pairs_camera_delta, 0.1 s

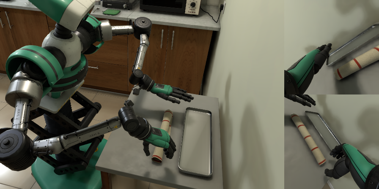R 54 207 829, -2 80 60, 97 -12 19, 52, tips 15 13 124, 21 80 126, 4 80 125, -13 80 122, -28 83 110. L 139 62 1081, 40 82 41, -88 23 41, 30, tips 55 -104 74, 27 -143 97, 4 -153 102, -17 -142 101, -40 -123 85. Base. Camera 1505, 3 -81 -59

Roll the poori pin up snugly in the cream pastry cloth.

R: position x=-15 y=+19 z=-26 rotation rx=+0.2 ry=-5.7 rz=-4.1 grip=+1 thumb thumb_x=+0 thumb_y=+0 thumb_z=+0 index index_x=+0 index_y=+0 index_z=+0 ring ring_x=+0 ring_y=+0 ring_z=+0 little little_x=+0 little_y=+0 little_z=+0 | L: position x=-10 y=+40 z=-36 rotation rx=+0.0 ry=-0.3 rz=+0.4 grip=+1 thumb thumb_x=-1 thumb_y=+0 thumb_z=+0 index index_x=+0 index_y=+1 index_z=+1 middle middle_x=+0 middle_y=+1 middle_z=+1 ring ring_x=-1 ring_y=-3 ring_z=-4 | base forward=+0 left=+0 turn_left=+0.0
